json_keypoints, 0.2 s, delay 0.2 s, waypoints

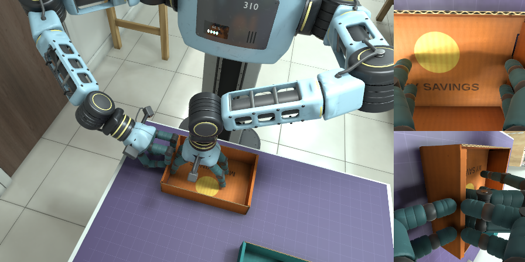R 440 -55 45, -1 82 -57, -1 57 82, 3, tips 19 -10 109, 19 9 107, -19 9 107, -19 -11 109. L 438 11 26, 0 0 -100, 1 -100 0, 112, tips 19 63 132, 19 -65 131, -19 -65 131, -19 63 132. Base. Camera 787 74 677, -58 -13 -81, -28 96 5
{"right": {"points": [440.9, -153.4, 113.9, 439.7, -62.0, 35.3, 439.5, -48.5, 54.5], "thumb": [18.6, -10.4, 108.9], "index": [18.6, 9.2, 107.4], "middle": [-18.6, 9.2, 107.2], "ring": [-18.6, -10.7, 108.9]}, "left": {"points": [438.4, 11.5, 146.0, 438.8, -54.9, 26.3, 437.0, 76.8, 25.8], "thumb": [18.6, 63.2, 132.3], "index": [18.6, -65.3, 131.2], "middle": [-18.6, -65.3, 131.3], "ring": [-18.6, 63.0, 132.1]}, "base": [0.0, 0.0, 0.000]}

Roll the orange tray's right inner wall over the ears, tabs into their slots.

{"right": {"points": [440.5, -151.9, 103.7, 439.3, -60.4, 25.4, 439.1, -48.7, 41.6], "thumb": [18.6, -9.6, 108.6], "index": [18.6, 7.8, 107.2], "middle": [-18.6, 9.2, 108.2], "ring": [-18.6, -11.4, 108.8]}, "left": {"points": [437.8, 11.1, 143.7, 437.7, -55.3, 24.0, 437.3, 76.4, 23.4], "thumb": [18.6, 69.2, 130.3], "index": [18.6, -65.7, 131.1], "middle": [-18.6, -65.7, 131.1], "ring": [-18.6, 68.5, 130.1]}, "base": [-0.1, 0.1, 0.001]}
